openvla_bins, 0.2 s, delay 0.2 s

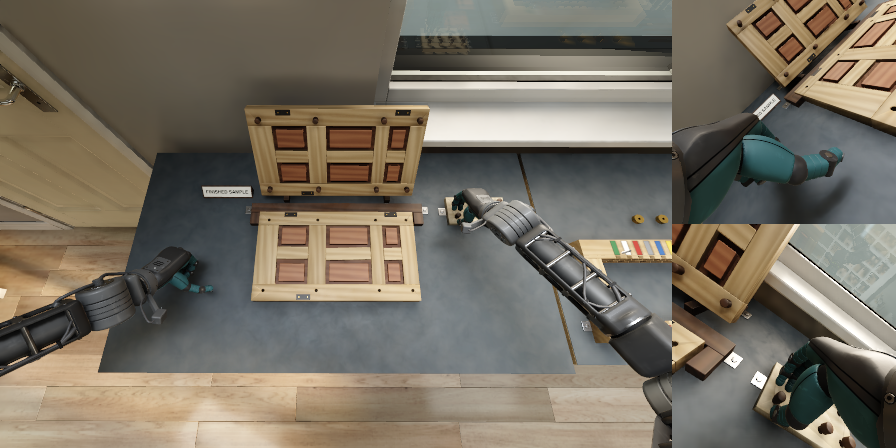R 349 -28 812, 0 36 93, 0 -93 36, 26, tips 15 26 124, 24 67 125, 6 67 125, -10 40 66. L -364 122 728, 0 36 93, -29 89 -34, 0, tips 81 -23 105, 19 -29 88, 5 -31 75, -10 -38 59. Base. Head 0 69. Camera 786, 0 -36 -93

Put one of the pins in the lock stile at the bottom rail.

128 128 128 128 128 128 31 128 131 128 128 125 128 128 125 128 128 128 128 128 128 128 128 128 128 0 132 126 124 128 128 126 128 127 126 128 128 128 128 128 128 128 128
